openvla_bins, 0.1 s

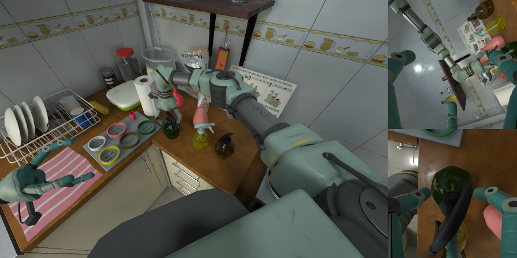R -124 -54 761, 0 66 76, 82 -43 37, 73, tips 0 -45 147, 38 22 146, -38 22 147. L -326 101 406, 89 -34 30, -1 66 75, 121, tips 0 68 147, 59 -34 147, -59 -34 147. Base. Head -22 49. Camera 672, 0 -66 -75

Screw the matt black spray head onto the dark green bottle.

128 128 128 128 128 128 128 128 130 128 126 127 128 130 127 128 128 128 128 128 128 128 217 128 128 128 128 128 128 128 128 128 128 128 128 128 128
